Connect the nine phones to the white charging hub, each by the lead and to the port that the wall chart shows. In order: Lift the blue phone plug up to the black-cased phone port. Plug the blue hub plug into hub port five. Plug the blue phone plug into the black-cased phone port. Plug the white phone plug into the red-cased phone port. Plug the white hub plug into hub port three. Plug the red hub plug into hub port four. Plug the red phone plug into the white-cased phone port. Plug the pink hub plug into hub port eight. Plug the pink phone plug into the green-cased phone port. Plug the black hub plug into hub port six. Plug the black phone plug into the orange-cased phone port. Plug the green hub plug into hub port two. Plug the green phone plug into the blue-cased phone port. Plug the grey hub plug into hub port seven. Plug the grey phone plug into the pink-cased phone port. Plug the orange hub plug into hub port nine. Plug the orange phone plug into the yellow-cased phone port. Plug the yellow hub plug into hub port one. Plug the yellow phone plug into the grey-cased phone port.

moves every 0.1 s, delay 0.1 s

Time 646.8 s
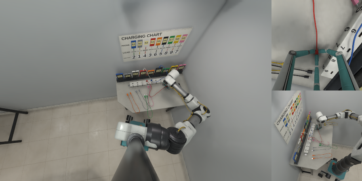C569 R590768367509599506497495600011t500489699i510506699m489506698e625698281

R499476499
R499483499
R499492499t500509497i491491496m508496497
hold
hold
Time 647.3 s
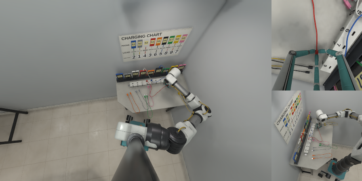C569 R590762367509599506497495600011t500489699i509506699m489506698e626696282

hold
hold
R497490497
R494480495t500507498i492491496m506497498
R491462490i493492496m505497498
R487449486t500506498i493492497
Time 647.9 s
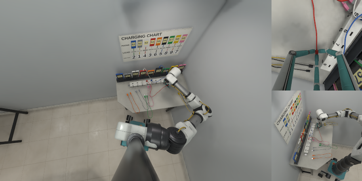C569 R589758366509599506497494600011t500488699i510506699m490506698e626695282

R484441484500499500500i493492497m504497499e511472504
R481442484500496500500e514460506
R472450484501489500500i493492497e513458507
R460461485502480500500m503498499e506470509
R446473485504470500500
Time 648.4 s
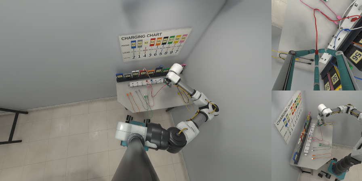C569 R579734359508599509486492599011t500488699i510506699m490506699e631681285

R437482486505462500500
R432487486506458499500
R431489487507457498500
R432490487508459497500
R435490488508461497500
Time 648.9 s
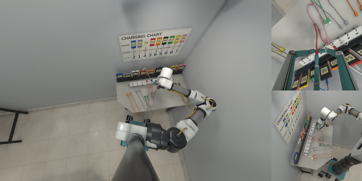C569 R551728355502598522433485572011t500488699i510506699m490506699e625681294

R436492489508463496500
R436495493507467496500
R436502500506476497500
R438508508503486498500
R442513515501494499500m502498499
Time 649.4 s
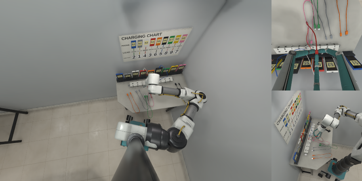C569 R526726353496595530408484537011t500488699i511505699m490506699e614683305

R448513521
R459509528498499500500
R470504534496500500500t500504499i495495498m499499500
R479499540495500500500
R484498541494500500500
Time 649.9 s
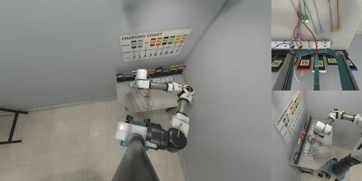C569 R508731364496596527407487534012t500488699i510506699m489506699e596685317

R486497542494500499500t500505499
R488496541494500499500
R490496534496500499500
R492497524497500500500
R495498513
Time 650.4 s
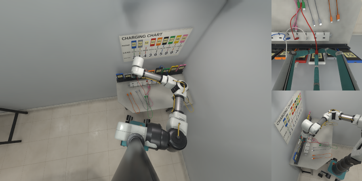C569 R503730380497598518407491535012t500488699i510506699m488506699e584680324

hold
R499499500
hold
hold
R498499505501500499500e498495502
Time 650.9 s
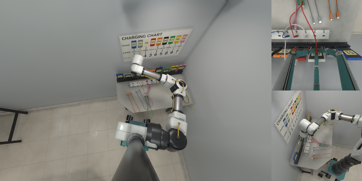C569 R503730383497598517407491535012t500488699i510506699m488506699e582679325

R497499510t500504498i496495498m500501500
R497498514500500499500
R497498514
R497495511501500500500
R498493507504500500500
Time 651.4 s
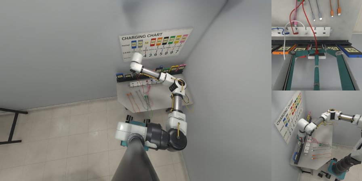C569 R502730388498598517407492535012t500488699i510506699m489506699e580677326

R498492504506500501500
R499492502508500501500i495496498m502499499
R499493502510500501500
R498493502511500501500
R498494502513500502500
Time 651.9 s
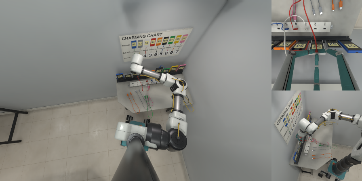C569 R502727390497596527407487534011t500488699i511506699m490505698e581677326

R498495502514500502500
R499497502516500502500
R498497502517500503500
R499500499518500503500
R499500497518499503500
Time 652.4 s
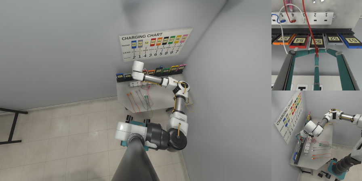C569 R501725393493588548408476530011t500488699i511506699m490505698e587681323

R499500496513500502500
R499499497507500501500
R498499499
hold
hold
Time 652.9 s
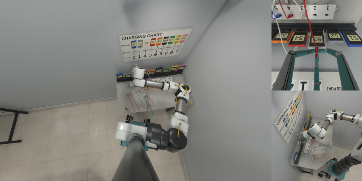C569 R501724393491580560408470526011t500488699i510506699m490505698e591685319

hold
R499498496
R500496493t500506499i493494497m503498499
R500492492
R500488493499500500500m503499499
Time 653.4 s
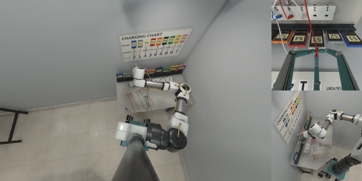C569 R501724392491580560408470526009t500488699i510507699m492504697e591685319

R499488498493500499500i493492497
R498491503486500497500t500505498
R497494510478500496500
R496495513473500495500
R495495513475500496500
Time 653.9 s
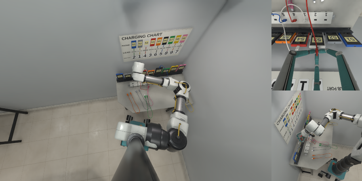C569 R501721392494589545407478531007t500488699i509507699m494504696e588680323

R496497510481500497500t500506498i494492497
R497498506489500499500
hold
hold
hold
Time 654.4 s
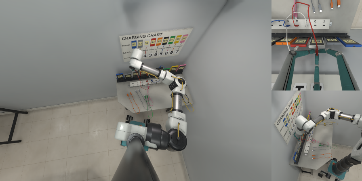C569 R501721394497597524407488535007t500489699i510507699m494504696e578673328

hold
R500500500497500502500
R501501501494500504500
R502501502492501506500e503499499
R502501502492501507500
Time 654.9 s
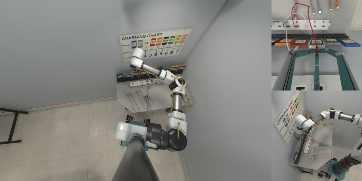C569 R501721394494598520407487535007t500489699i510507699m494504696e578673328

R501501501
R500502500497500503500
R499502500
R499502500
hold
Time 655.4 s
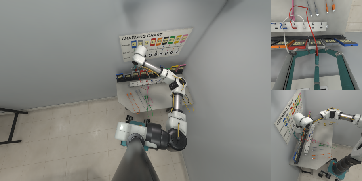C569 R502723394488598514408484537007t500489699i510507699m494504696e579673327

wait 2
R498499499
hold
R498500500
R498501500
R498501500
R498501500
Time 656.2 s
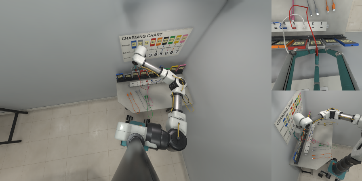C569 R501723395488598514408484537007t500489699i509507699m494504696e579674327

R498501500
hold
R498501500
R499501499
R499501499t500507498i493490496m502498499
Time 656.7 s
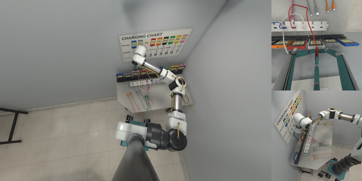C569 R501724395488598514408484537007t500489699i509507699m494504696e578674328

Rt500508497i492489495m504497498
Rt500509497i490487494m505497498
Rt500510497i489486494m505497498
Rt500512496i487485493m506497498
Ri487484493m506497498
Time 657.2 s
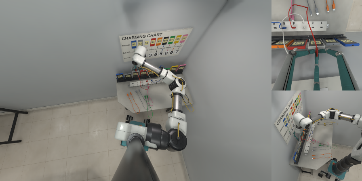C569 R501724395488598514408484537004t500489699i509506698m497502695e578674328

hold
Rt500513495i486484492m506497497
R498500499501498498500
R497501499502497497500i486483492
R496501498502495496500t500512496
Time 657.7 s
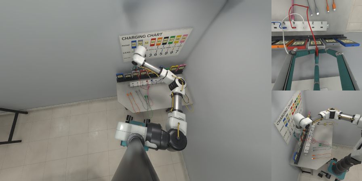C569 R501724395489598514408484536003t500489698i509506698m498501695e578674328

R496501498502495496500
R497501498502498495500
R497501499502502496500
R497501499502502496500
R498502499501499497500
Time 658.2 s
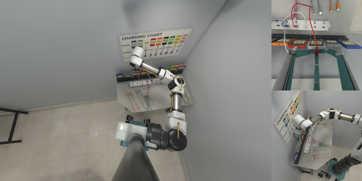C569 R501724395494598517406489533003t500489698i509506698m498501695e576673329

hold
R499502499500499499500
hold
Ri487482492m505497498
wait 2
R499502500500498499500
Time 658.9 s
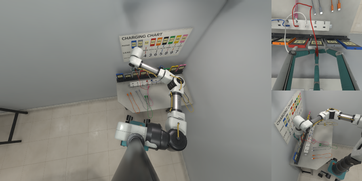C569 R501724395496598517406491531003t500489698i509506698m498501695e575672329

R499502500500497499500
R500502500500501500500
R500502499500506500500
R500502499500503500500
R499503499500497500500
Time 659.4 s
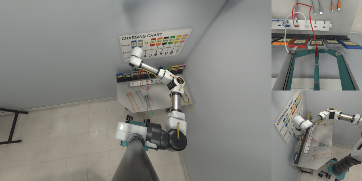C569 R501724395496598517406491533004t500489698i509506698m498501695e575672329

R499503499500498500500
R499503499500503500500t500513496i487481492
R499503499500503499500
R499503499500499499500
hold
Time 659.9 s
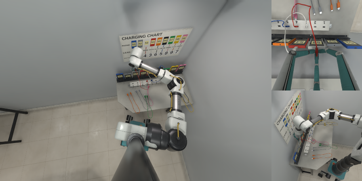C569 R501724395496598518406491533004t500489698i509505698m498501695e575673329

hold
hold
R499504500500497500500
R499504500500496500500
R500504499500500500500t500514495i486481492
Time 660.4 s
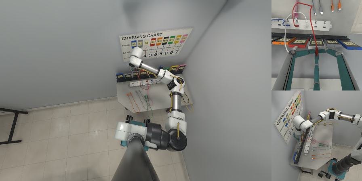C569 R501724395496598518405491530004t500489698i509505698m498501695e575673329

R500504499500506500500
R500505499500503499500
R499505499500497499500
R499505499499498499500
R499505499499503500500
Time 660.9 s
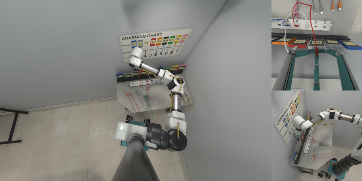C569 R501725396496598518405491530003t500489698i509506698m497501695e575673329

R499505499499503500500
R499506499500499500500
hold
hold
hold
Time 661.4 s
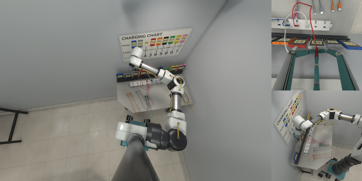C569 R501725396496598518405490531003t500489698i509505698m497501695e575673329

R499505498500498499500
R499505498500497499500
R499505498500500500500
R499506498499504500500
R499506497499502500500
R498506497499497499500
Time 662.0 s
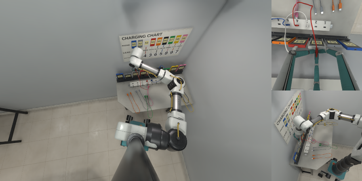C569 R501725396496598518405490530004t500489698i509505698m497501695e576673329

R498506497500499499500
R499506498500503500500
R499506498500503500500
R499506498499500500500
hold
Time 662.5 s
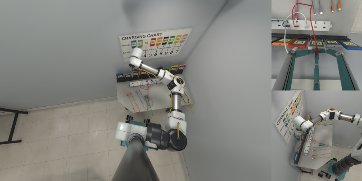C569 R501725395496598518406490532003t500489698i509505698m498501695e576673329

hold
hold
R498506498500497500500t501515495m506497497
R498506499500496500500t501515495
R499506499500499500500t501515495
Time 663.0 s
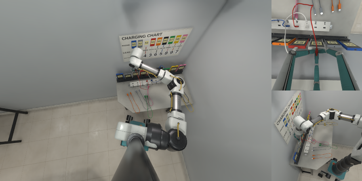C569 R501725395496598518405490529003t500489698i509505698m498501694e576674329

R499506499500504500500t501515495m504498498e500499501
R499505499500502499500e501499500
R499505499499497499500
R499505499499499500500
R499505500499504500500
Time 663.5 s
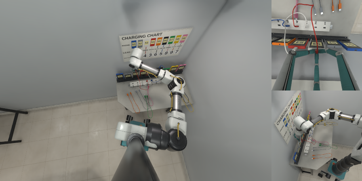C569 R501725395496598518405491530002t500489698i509505698m499500694e576673329

R499506500500504500500
R498506500500500500500
Rt501515495m503498500
hold
hold
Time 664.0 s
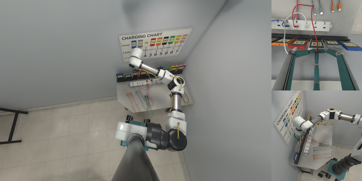C569 R500725395496598518405491531002t500489698i509505698m499500694e576673329

hold
R499505500500498500500
hold
R499505501500500500500
R498505501500503499500
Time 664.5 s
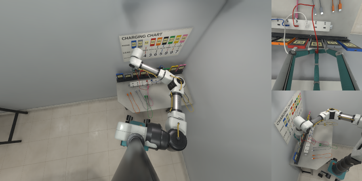C569 R500726395495598518405490529002t500489698i509505698m499500695e576673329

R498505502500501499500
R498505502500498500500
R499505502499499500500t501515495i486481492m502499499
R499505502499503500500t501515495
R498505501500501500500t501515495
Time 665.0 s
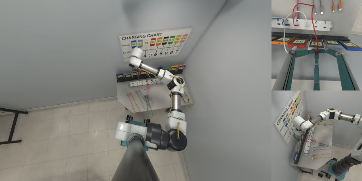C569 R500726396496598518405491529002t500489698i509505698m499500695e575673329

R498505501500497500500t501515495
R499505501500499500500t501515495
R499505501500503500500t501515495m503498499
R498505501500503500500t501515495
R498505501500499500500t501515494
